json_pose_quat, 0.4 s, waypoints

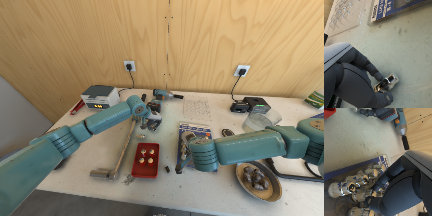R 451 -101 54, 13 -31 -94, 94 34 2, 4, tips 17 33 124, 17 58 125, 6 45 63. L 572 100 18, -3 17 -98, -62 77 15, 14, tips 16 -26 124, 16 -68 125, 6 -43 74. Base. Head 6 43. Camera 190 9 534, 73 8 -68, 11 -99 0
{"right": {"position": [0.451, -0.101, 0.054], "rotation": [0.145, 0.568, 0.805, -0.090], "gripper": 0.004, "thumb": [0.017, 0.033, 0.124], "index": [0.017, 0.058, 0.125], "middle": [0.006, 0.045, 0.063]}, "left": {"position": [0.572, 0.100, 0.018], "rotation": [0.016, -0.330, 0.940, 0.087], "gripper": 0.014, "thumb": [0.016, -0.026, 0.124], "index": [0.016, -0.068, 0.125], "middle": [0.006, -0.043, 0.074]}, "base": [0.000, 0.000, 0.000], "head": [0.106, 0.749]}

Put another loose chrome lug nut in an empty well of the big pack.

{"right": {"position": [0.451, -0.101, 0.050], "rotation": [0.145, 0.568, 0.805, -0.089], "gripper": 0.000, "thumb": [0.018, 0.048, 0.119], "index": [0.019, 0.043, 0.119], "middle": [0.006, 0.044, 0.063]}, "left": {"position": [0.572, 0.101, 0.017], "rotation": [0.017, -0.329, 0.940, 0.087], "gripper": 0.006, "thumb": [0.016, -0.032, 0.124], "index": [0.016, -0.062, 0.125], "middle": [0.006, -0.043, 0.075]}}
